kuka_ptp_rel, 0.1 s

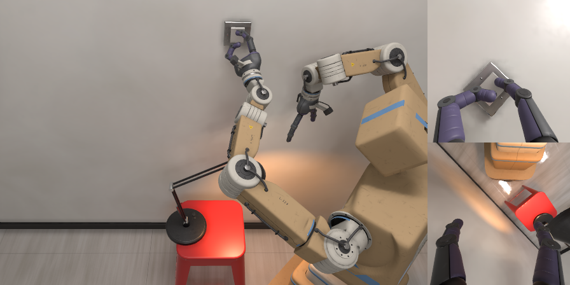R joints 145 3 -108 82 -84 48 74, 397 -102 906, 0 0 -100, 0 100 0, 126, tips 0 -74 146, 0 74 147. L joints 119 16 -94 81 9 -36 -122, 641 -7 1211, 79 -47 39, -59 -40 70, 0, tips 0 0 146, 0 -11 108. Torso joints 262. Camera -32 813 1803, 48 -51 -72, -72 -70 2

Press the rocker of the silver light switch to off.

L: PTP_REL {A1 -0.12, A2 -0.68, A3 -0.03, A4 -1.08, A5 0.06, A6 0.40, A7 0.01}
